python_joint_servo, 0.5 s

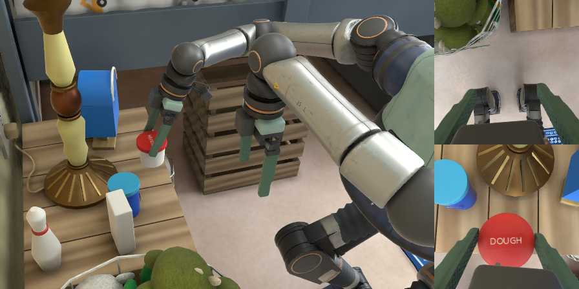R joints 58 56 -54 98 60 -84 38, 533 -325 119, 37 -2 -93, -6 -100 0, 73. L joints 105 7 -85 83 104 -98 78, 410 -25 265, 0 0 -100, 0 -100 0, 80. Torso joints 115. Camera 684 476 805, -28 -71 -65, -95 32 6
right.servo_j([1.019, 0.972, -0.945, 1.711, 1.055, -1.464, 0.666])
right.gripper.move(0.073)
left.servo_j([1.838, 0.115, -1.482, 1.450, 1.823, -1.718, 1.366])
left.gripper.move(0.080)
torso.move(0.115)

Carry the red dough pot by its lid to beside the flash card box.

right.servo_j([1.075, 0.724, -1.007, 1.750, 0.981, -1.554, 0.719])
right.gripper.move(0.066)
left.servo_j([1.838, 0.116, -1.482, 1.451, 1.822, -1.717, 1.366])
